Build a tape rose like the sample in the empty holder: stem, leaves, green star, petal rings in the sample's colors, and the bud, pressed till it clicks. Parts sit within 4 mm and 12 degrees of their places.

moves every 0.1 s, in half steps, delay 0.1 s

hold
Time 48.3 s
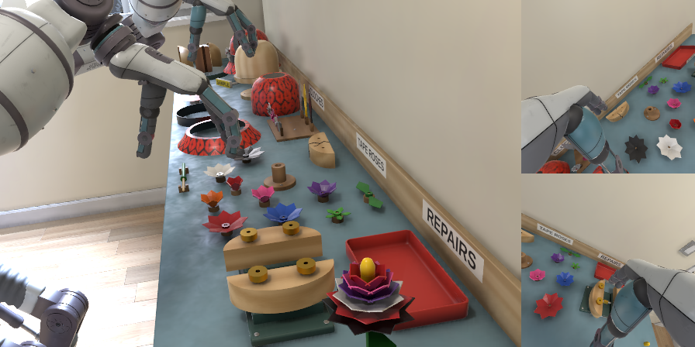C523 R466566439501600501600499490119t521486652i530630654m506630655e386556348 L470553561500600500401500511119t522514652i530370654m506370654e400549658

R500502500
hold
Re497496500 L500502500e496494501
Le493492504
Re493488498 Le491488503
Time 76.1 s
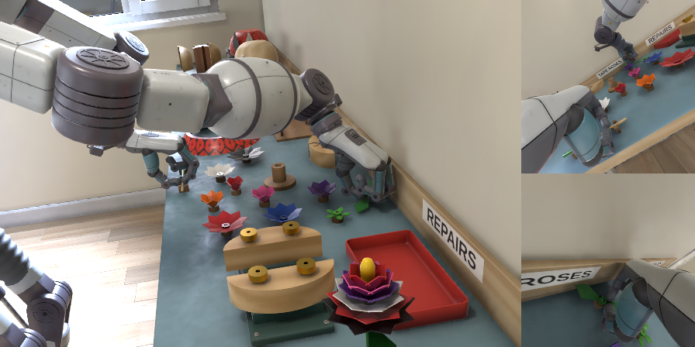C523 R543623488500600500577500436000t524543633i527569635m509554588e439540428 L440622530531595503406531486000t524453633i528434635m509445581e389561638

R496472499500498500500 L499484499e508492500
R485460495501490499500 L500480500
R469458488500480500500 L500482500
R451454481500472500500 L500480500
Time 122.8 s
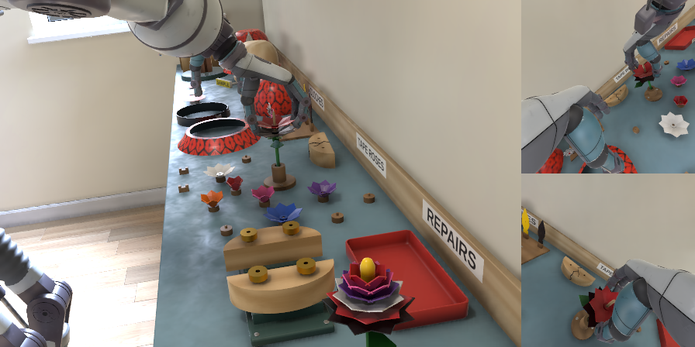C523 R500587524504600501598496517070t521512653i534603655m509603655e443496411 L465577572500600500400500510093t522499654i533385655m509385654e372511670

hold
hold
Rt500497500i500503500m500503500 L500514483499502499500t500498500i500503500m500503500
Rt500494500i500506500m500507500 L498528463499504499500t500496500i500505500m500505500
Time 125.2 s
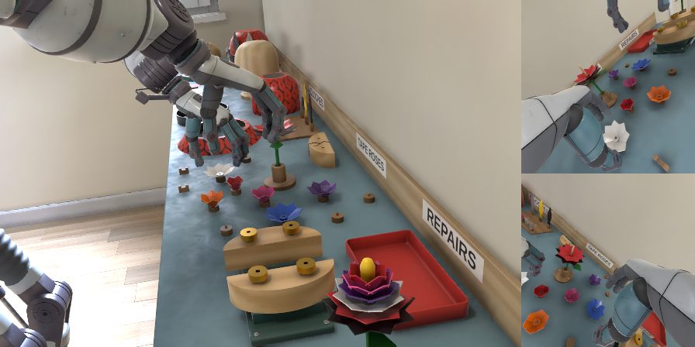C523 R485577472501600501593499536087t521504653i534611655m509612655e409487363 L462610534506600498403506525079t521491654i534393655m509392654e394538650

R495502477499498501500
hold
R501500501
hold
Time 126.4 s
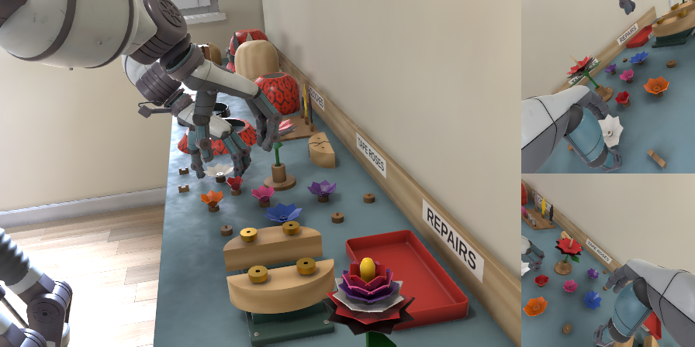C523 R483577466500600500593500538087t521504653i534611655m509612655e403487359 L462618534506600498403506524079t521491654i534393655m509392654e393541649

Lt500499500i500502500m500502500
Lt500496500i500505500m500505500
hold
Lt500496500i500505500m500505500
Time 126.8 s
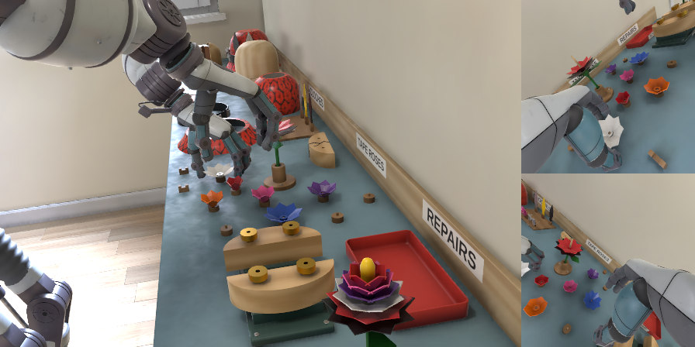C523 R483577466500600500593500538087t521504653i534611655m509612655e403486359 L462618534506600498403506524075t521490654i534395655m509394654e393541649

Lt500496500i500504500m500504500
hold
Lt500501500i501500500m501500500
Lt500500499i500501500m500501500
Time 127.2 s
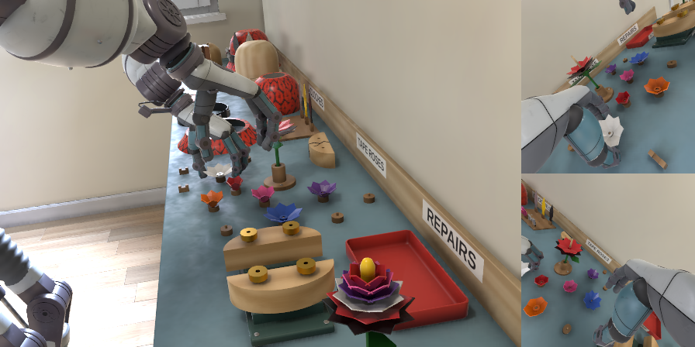C523 R483577466500600500593500538087t521504653i534611655m509612655e403486359 L462618534506600498403506524065t522486654i533400655m509400654e393541649

hold
Lt500499500
Lt500499500i500501500m500501500
Lt500498500
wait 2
L500484500
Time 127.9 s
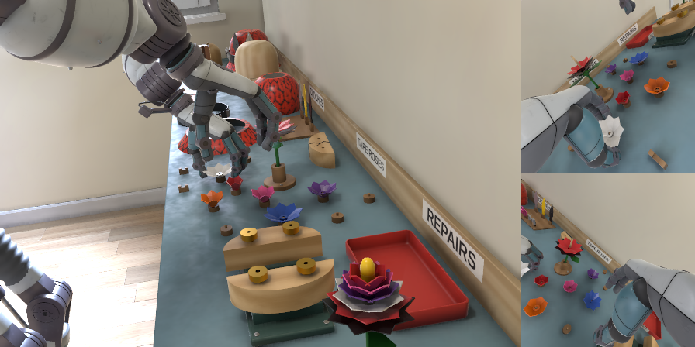C523 R483577466500600500593500538087t521504653i534611655m509612655e403486359 L462618534506600498403506524063t522484653i534401655m509401654e393541649

L500468500
L501452501
L503442503
L510422504e511460512
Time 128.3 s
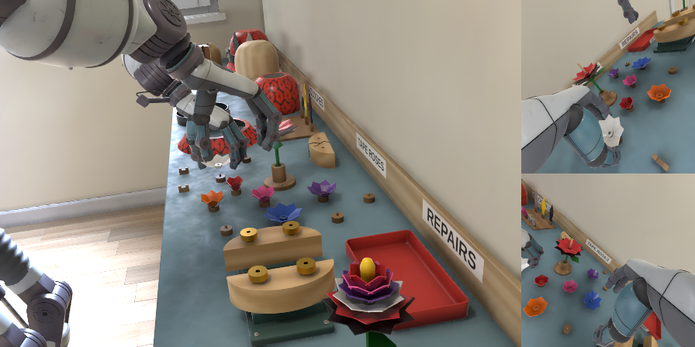C523 R483577466500600500593500538087t521504653i534611655m509612655e403486359 L462610534506600498403506524063t522484653i534401655m509401654e394539650

L518410505499498501500e515452510
L534404503e521450505
L545406501500498500500e528454498
L559414498e536460488
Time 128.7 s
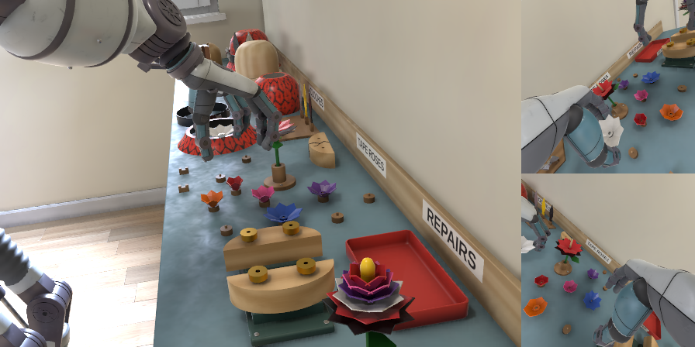C523 R483577466500600500593500538087t521504653i534611655m509612655e403486359 L468590535506600498403506523063t522484653i534401655m509401654e397530652

L574424493500498500500e541464480
L584436489e546470470
L589450486500498500500e547476463
L584464483e546482461
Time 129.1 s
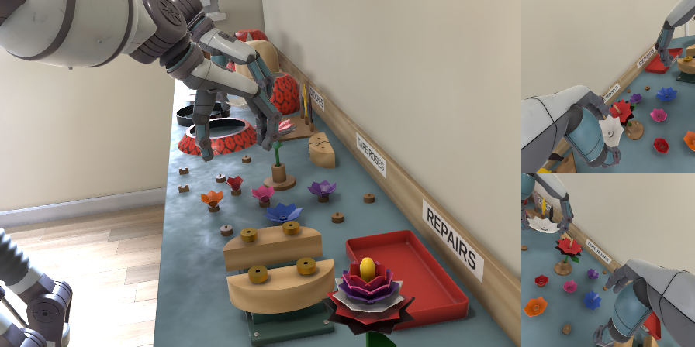C523 R483577466500600500593500538087t521504653i534611655m509612655e403486359 L484575533506600498403506522063t522484653i534401655m509401654e405522647

L575470483
L558476488
L538478494
L517488497
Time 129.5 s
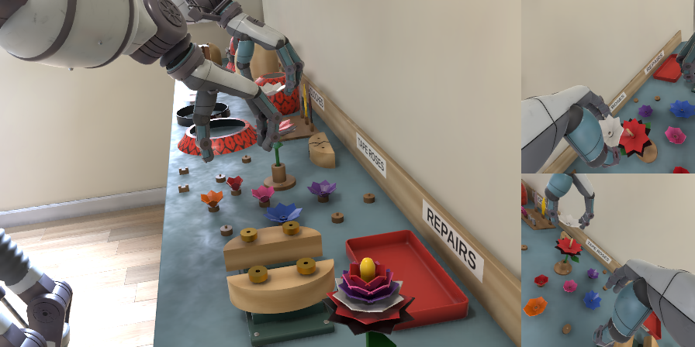C523 R483577465500600500593500538087t521504653i534611655m509612655e403487359 L499569530505600498402506521063t522484653i534401655m509401654e414519640

L504498501501498499500
hold
hold
L496512484
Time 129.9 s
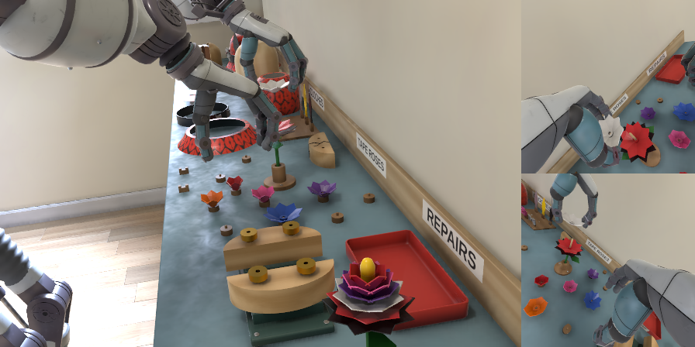C523 R483577466500600500593500538087t521504653i534611655m509612655e403487359 L500568530506600499402506521063t522484653i534401655m509401654e415518639

L491520470499500501500
L489524463
L491522464501500501500
L493522476e512506483
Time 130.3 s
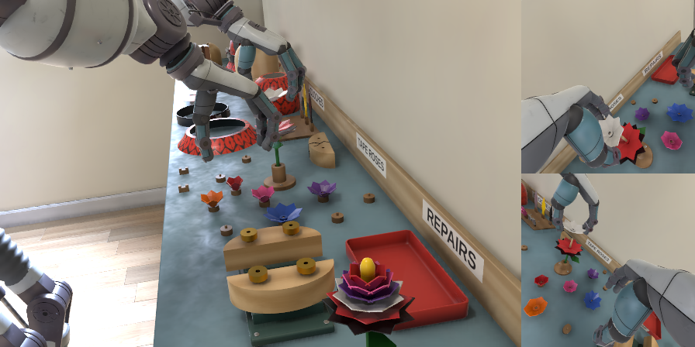C523 R483577466500600500593500538087t521504653i534611655m509612655e403487359 L498572524505600498402505521063t522484653i534401655m509401654e417521635

L496520487e504504493
L501516499
L503514500
L504510501
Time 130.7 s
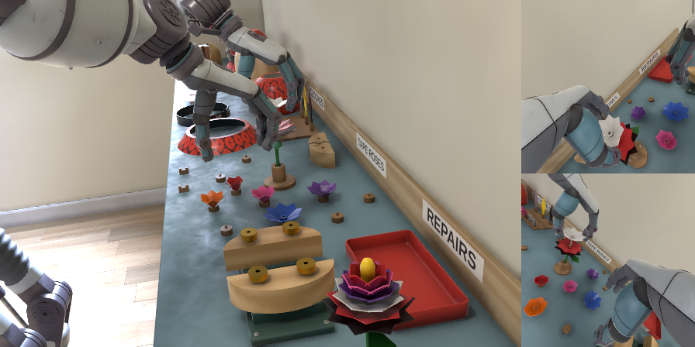C523 R483577466500600500593500538087t521504653i534611655m509612655e403486359 L498576522505600499402505521063t522484653i534401655m509401654e419522633

L503512500
L500516500
L499518501
L499522501
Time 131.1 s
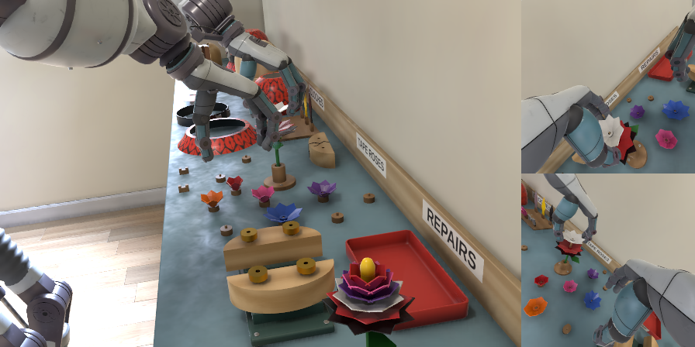C523 R483577466500600500593500538087t521504653i534611655m509612655e403486359 L498579521504600499402505521063t522484653i534401655m509401654e418524632

L500526500
L500518500
hold
hold
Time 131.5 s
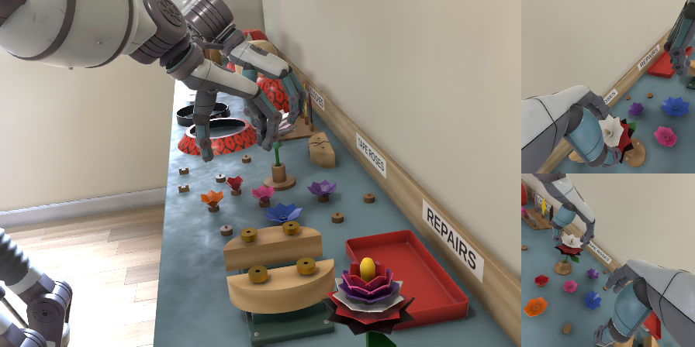C523 R483577466500600500593500538087t521504653i534611655m509612655e403487359 L498583522504600499402505521063t522484653i534401655m509401654e418527632

hold
R514510512t500503500i500499500m500498500 Lt500501500i500498500m500498500
R532522525t500506500i500495500m500495500 Lt500505500i500494500m500494500
R549536539t500509500i500492500m500492500 Lt500507500i500492500m500492500
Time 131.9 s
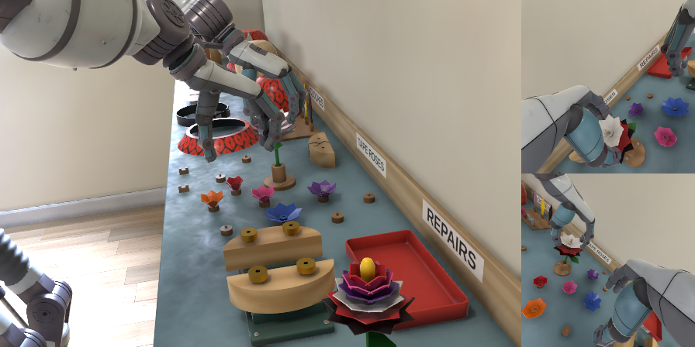C523 R485578467500600501593500538084t521506653i534610655m509611655e405487360 L498583522505600499402505521064t522485653i534400655m509400654e418526632

R560544548499502499500t500505500i500495500m500495500
R565546554500502497500t500505500i500495500m500495500
R567544555500502497500t500504500i500496500m500495500e564522566 L500498500
R567544555500502497500i500498500m500498499e561520569 L500486500m500499500
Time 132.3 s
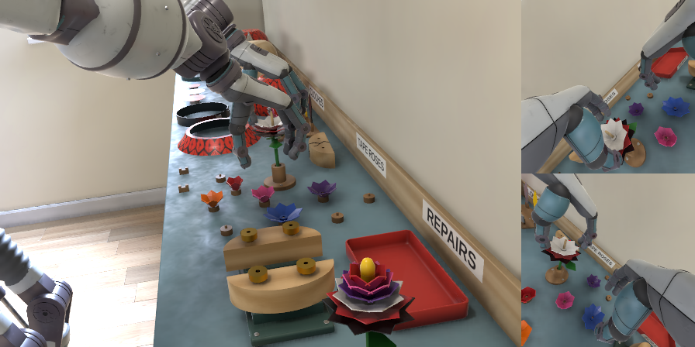C523 R498588478500600500593500537069t521513653i534603655m509603655e418491371 L498583522505600499402505521077t522491653i534393655m509393654e418526632

R568542556t500500501i500499500m500499500e557526570 L497474503
R570542558500502497500t500501500m500499500e552530572 L493470515499500501500
R568542556501504496500t500505500i500497500m500497500e548530573 L487474535499498501500
R560544551t500500499i500499500m500499500e540532567 L476482559500496503500e465478547
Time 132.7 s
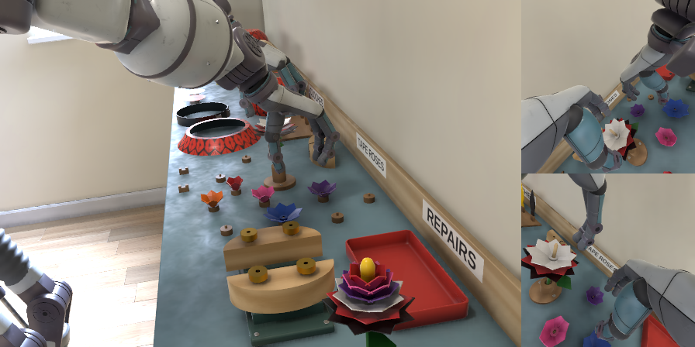C523 R513597490501600500593499536065t521515653i534601655m509601655e431496387 L497578524504600498402505520078t522491653i534393655m509392654e417524634

R549548542t500499500 L462490576500496503500e449480560
R529546525t500498500 L453498584500496503500e436486567
R510538507 L450502584500494503500e432488565
R501522499 L446502580500494503500e430486562
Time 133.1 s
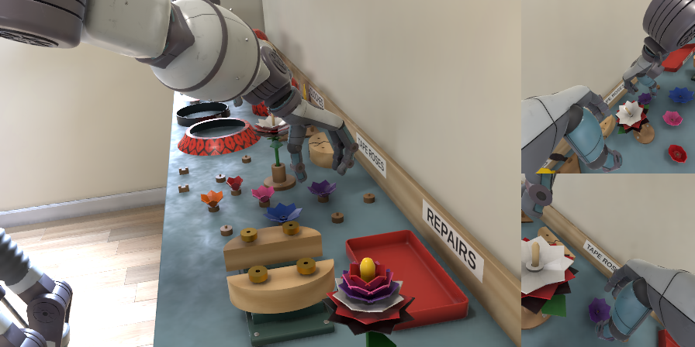C523 R522607498501600501594498535064t521515653i534600655m509600654e438502400 L489577541503600498402503517078t522491653i534393655m509392654e407521646

L442504575500496503500e427484559
L439504575501496504500
L438504574501494504500
L439500572
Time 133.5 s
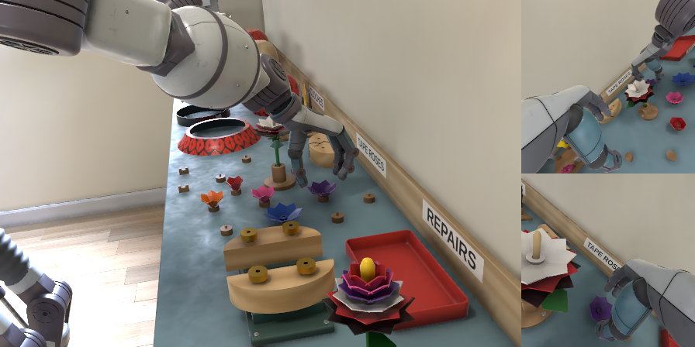C523 R522609497502600501594498535064t521515653i534600655m509600654e438505400 L476577557501600499401502513078t522491653i534393655m509392654e390517660

L445500567501496501500
L459500553500496503500
L475498538
L488500520
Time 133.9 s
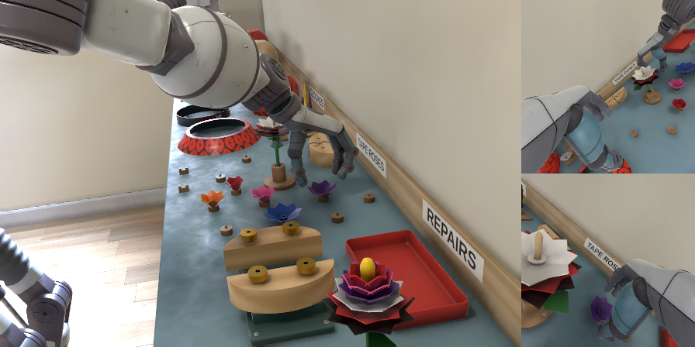C523 R522609497502600501594497535064t521515653i534600655m509600654e438505400 L465577571501600499401501510078t522491653i534393655m509392654e374514669

L497502506501498501500
hold
hold
R499510501
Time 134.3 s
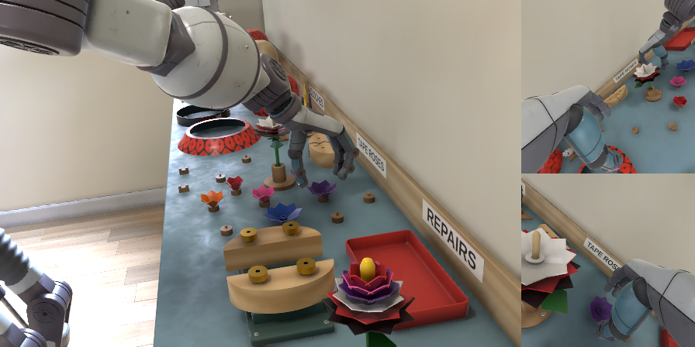C523 R522609497502600501594498535064t521515653i534600655m509600654e438505400 L465577572500600499400500510078t522491653i534393655m509392654e372513670

R499522504
R500530503
R500530500
R499526499
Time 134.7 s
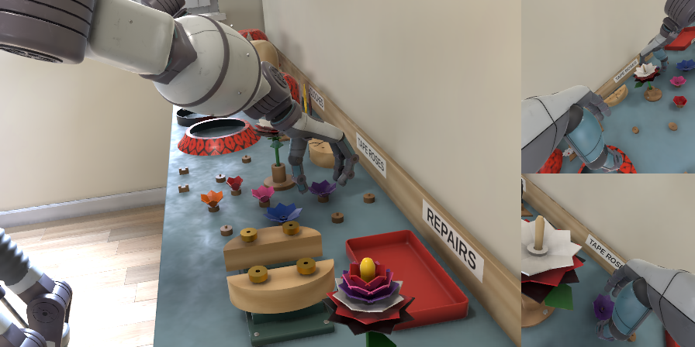C523 R522613498502600501594498535064t521515653i534600655m509600654e438507401 L465577572500600499400500510078t522491653i534393655m509392654e372513670

R500520500
L500498500
hold
hold
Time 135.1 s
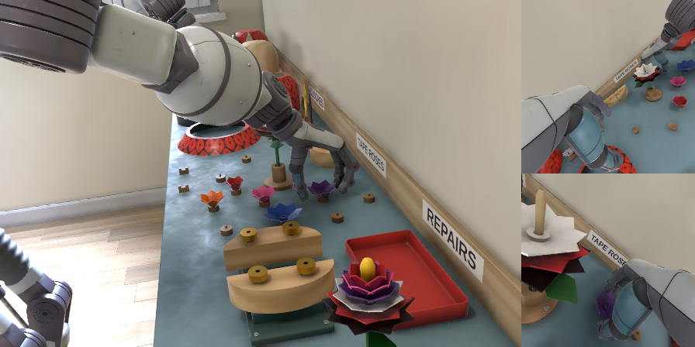C523 R522617498502600501594498535064t521515653i534600655m509600654e438510402 L465577572500600499400500510078t522491653i534393655m509392654e372513670

Rt500504500i500496500m500497500
Rt500505500i500495500m500495500
Rt500505500i500495500
Rt500504500i500496500m500495500
Rt500499500i500499500m501500500
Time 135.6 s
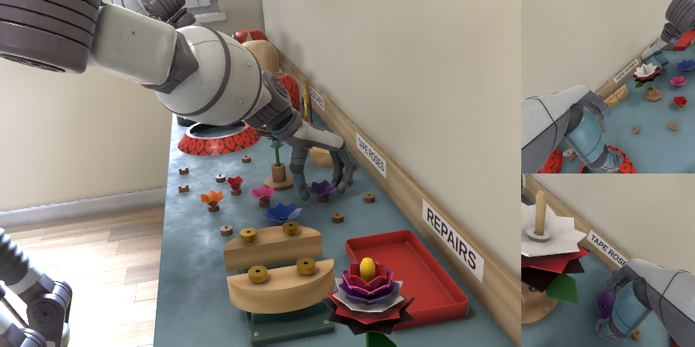C523 R522617498502600501594498535055t521520653i534595655m509596654e438510402 L465577572500600499400500510078t522491653i534393655m509392654e372513670

Rt500501500i500499500m501500500
Ri500499500m500499500
Rt500501500m500499500
Rt500501500i500499500
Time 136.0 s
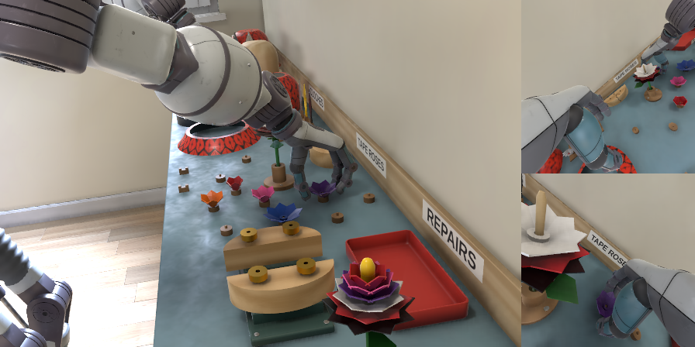C523 R522617498502600501594498535052t522521653i533593655m509594654e438510402 L465577572500600499400500510078t522491653i534393655m509392654e372513670

Rt500501500m500499500
hold
Rt500501500i500499500
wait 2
R500486500t500501500
R499470501i500499500
R494450503500496500500
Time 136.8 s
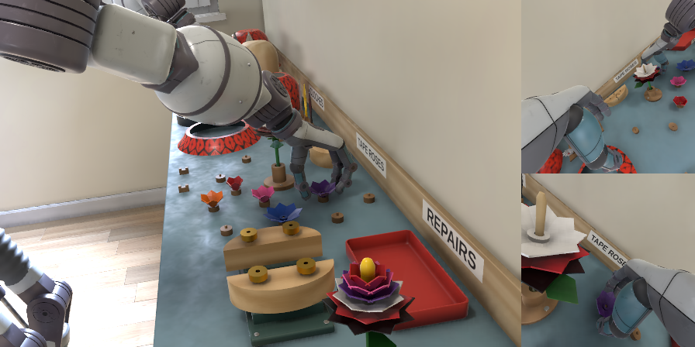C523 R522616498502600501594498535050t522522653i533593655m509593654e438509402 L465577572500600499400500510078t522491653i534393655m509392654e372513670

R489440505500494500500m500499500
R481422510500492500500t500502500
R473410518500488500500e495438483
R468404525499486501500
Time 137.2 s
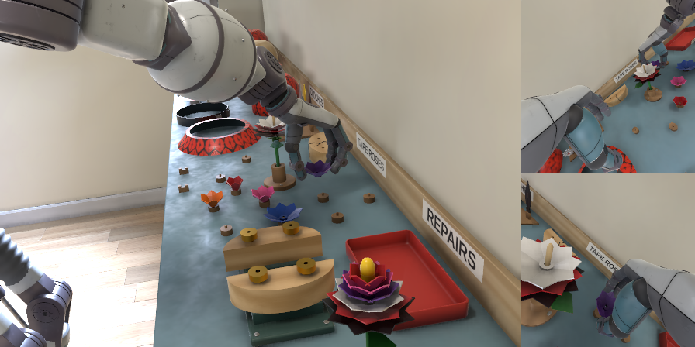C523 R519603499503600501592497538050t522522653i534592655m509592654e437502398 L465577572500600499400500510078t522491653i534393655m509392654e372513670

R464406532499488501500i500499500
R458412543500488503500
R457418550501486501500
R458430554500488500500t500501500e505454514
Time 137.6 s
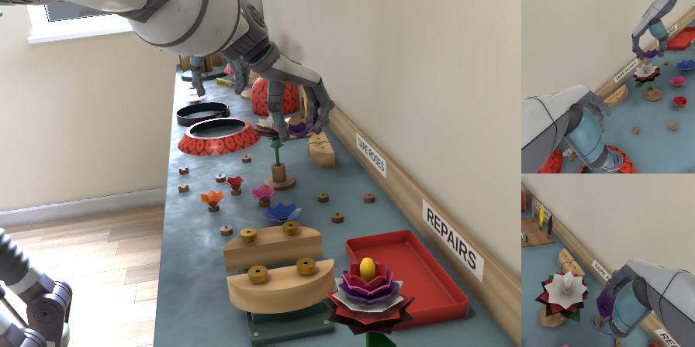C523 R511582506503600501588497547049t522522653i534592655m509592655e436489396 L465577572500600499400500510078t522491653i534393655m509392654e372513670

R462444550499490501500 Le501494501
R472458540500492503500
R484466527501494501500
R490486513
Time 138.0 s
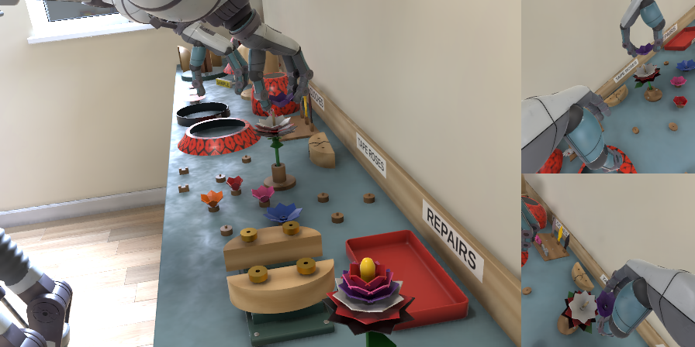C523 R504569516503600501584497554049t522522653i534592655m509592655e437480399 L465577572500600499400500510078t522491653i534393655m509392654e372512670

hold
R500500500
hold
R497502503
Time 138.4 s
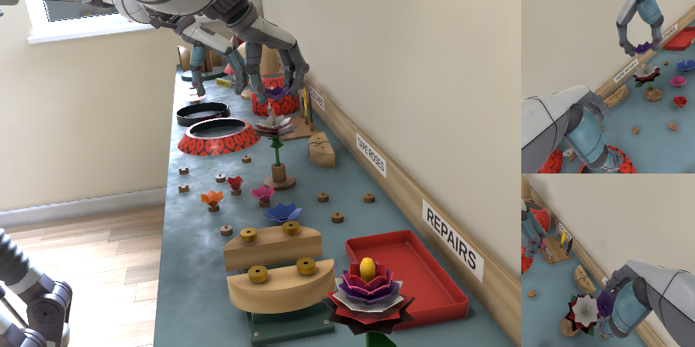C523 R502568518502600501583497555049t522522653i534592655m509592655e437479400 L465577572500600499400500510078t522491653i534393655m509392654e372512670

R491510514497500500500
R484522524496500501500
R484526527496500501500
R488526522494500500500
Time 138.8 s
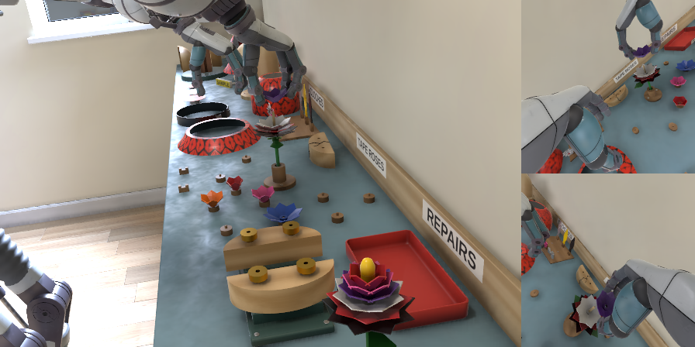C523 R500570521502600500583499555049t522522653i534592655m509592655e439480402 L465577572500600499400500510078t522491653i534393655m509392654e372512670

R494520514
R500516503
R504512499
R503512500
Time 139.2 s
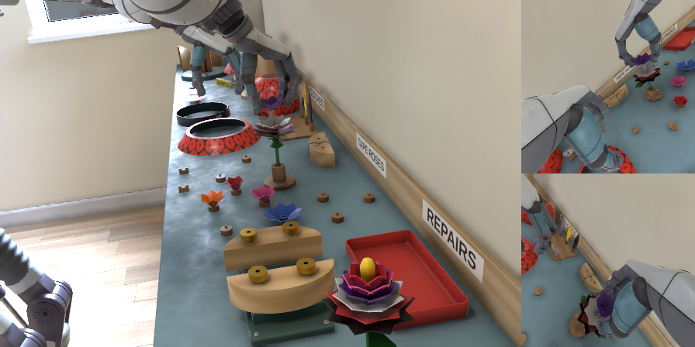C523 R499575524502600497583500555049t522522653i534592655m509592655e441482406 L465577572500600499400500510078t522491653i534393655m509392654e372512670

R501514501
R500518500
R500522500
R500522500
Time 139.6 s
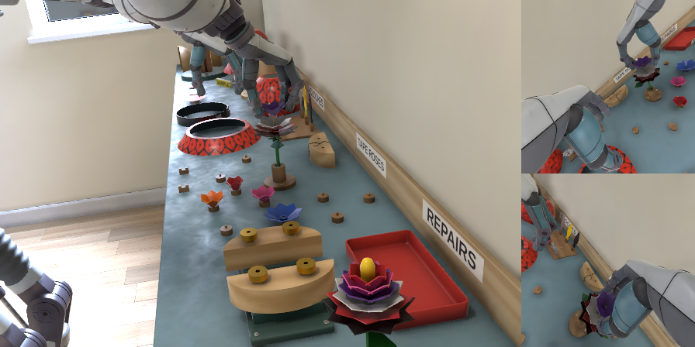C523 R499578524502600497583500555049t522522653i534592655m509592655e441485406 L465577572500600499400500510078t522491653i534393655m509392654e372512670

R500514500
hold
hold
Rt500501500
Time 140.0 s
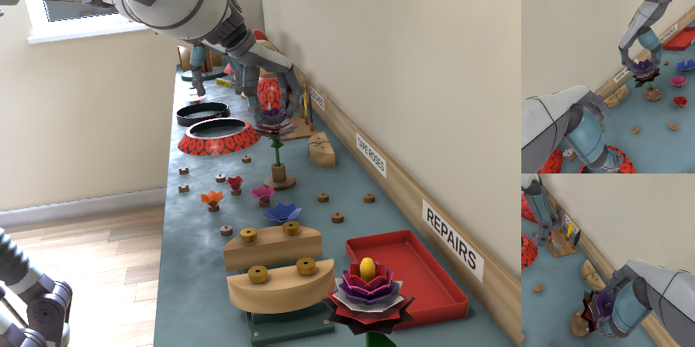C523 R499581524502600497583500555049t522522653i534592655m509592655e441487407 L465577572500600499400500510078t522491653i534393655m509392654e372512670

Rt500501500
Rt500499500i500501500m500501500
hold
Rt500499500i500502500m500502500
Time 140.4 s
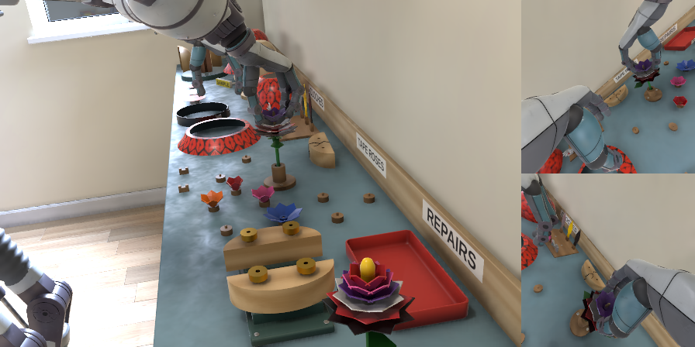C523 R499581524502600497583500555050t521522653i534593655m509593655e441487407 L465577572500600499400500510078t522491653i534393655m509392654e372512670

Rt500498500
Rt500496500i500504500m500504500
Rt500494500i500506500m500506500
Rt500496500
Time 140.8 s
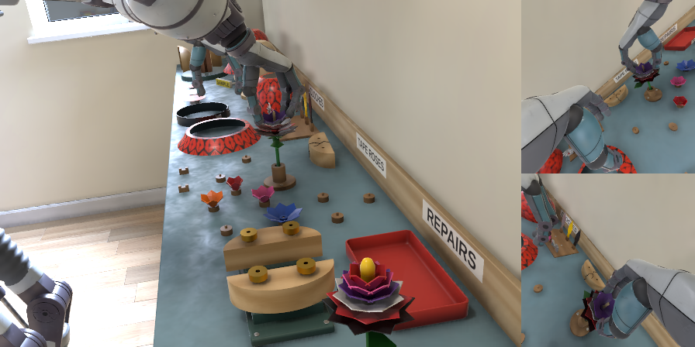C523 R499581524502600497583500555056t521519653i534596655m509596655e441487407 L465577572500600499400500510078t522491653i534393655m509392654e372512670

hold
hold
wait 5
R500498500
R500484500
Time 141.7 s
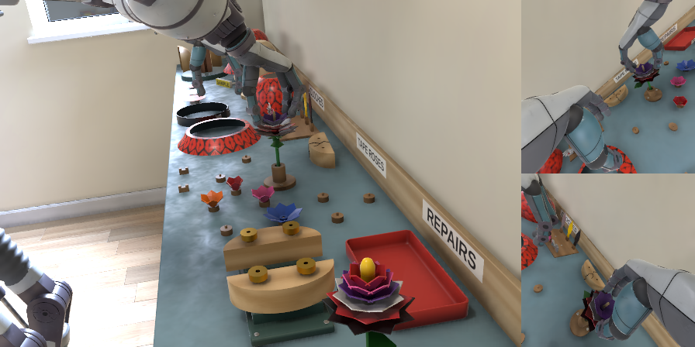C523 R499581524502600497583500555063t521516653i534600655m509600655e441487407 L465577572500600499400500510078t522491653i534393655m509392654e372512670

R500472500500502500500
R500468497500506500500e497476497
R500474492500512500500
R503480480501522499500
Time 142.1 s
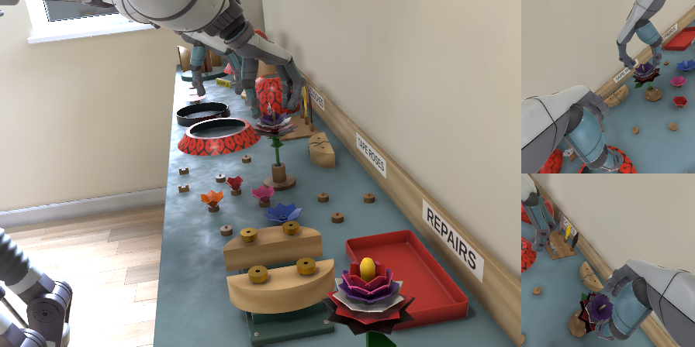C523 R499576524502600497585500553063t521516653i534600655m509600655e441483406 L465577572500600499400500510078t522491653i534393655m509392654e372512670

R506488469500532497500t500503500i500498500m500498500
R505498459500536497500t500504500i500499500
R502508459500536497500t500508499i500497499m500497499
R501516460500538497500t500501500i500499500m500499500
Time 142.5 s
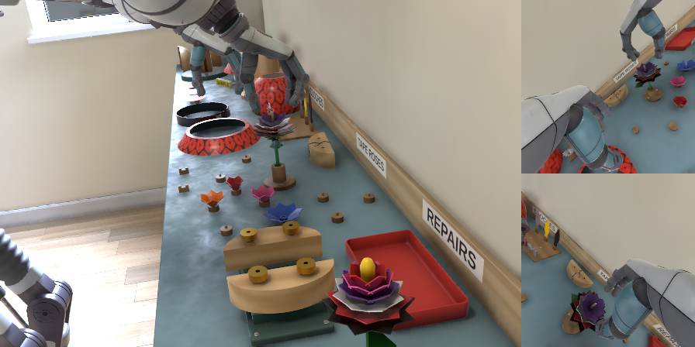C523 R500573517503600498594498534060t521518653i534599655m509599655e440483403 L465577572500600499400500510078t522491653i534393655m509392654e372512670

R499520465499538499500t500498500
R496524467497536497500t500497500
R493528470499536496500e504514510
R488534473500538497500
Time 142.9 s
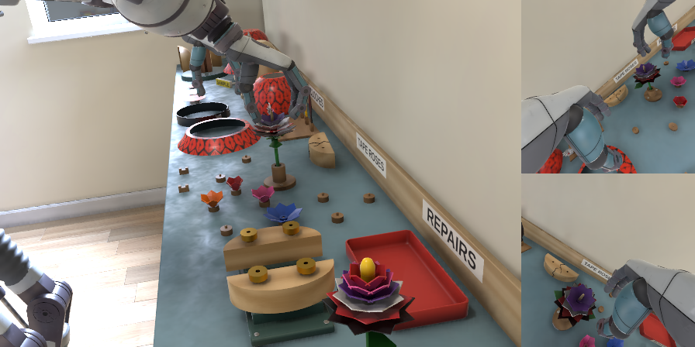C523 R500577509504600497600497507058t521519653i534598655m509598655e439487402 L465577572500600499400500510078t522491653i534393655m509392654e372512670

R486534477499538499500
R485538481499536499500
R485538484497536497500
R483538486497538497500
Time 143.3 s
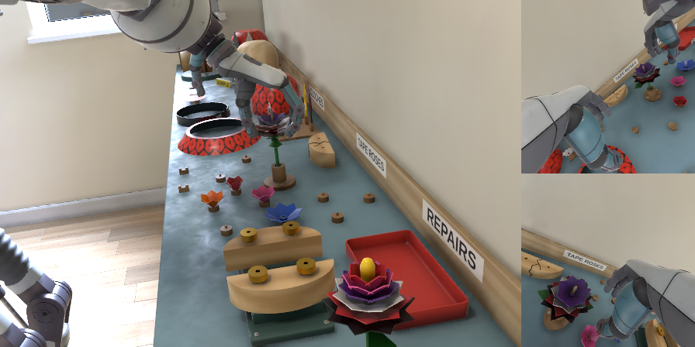C523 R497584504505600497597495478058t521519653i534598655m509598655e441492405 L465577572500600499400500510078t522491653i534393655m509392654e372512670

R480538488499538499500
R482538490500536497500
R485540490500536497500
R485540493499536499500
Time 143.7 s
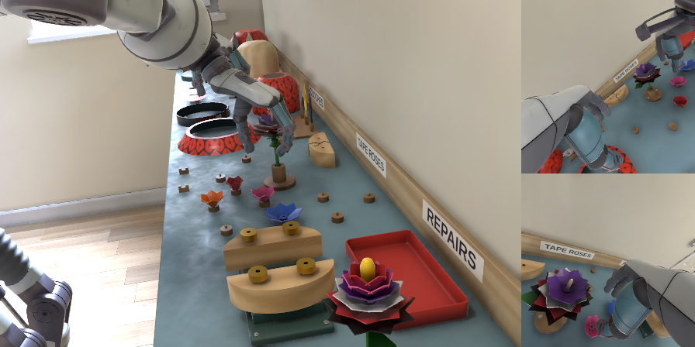C523 R494592501506600496587493452058t521519653i534598655m509598655e443499410 L465577572500600499400500510078t522491653i534393655m509392654e372512670

R486540491499538499500
R489540494497536497500
R490538496497532497500
R494538497499520499500
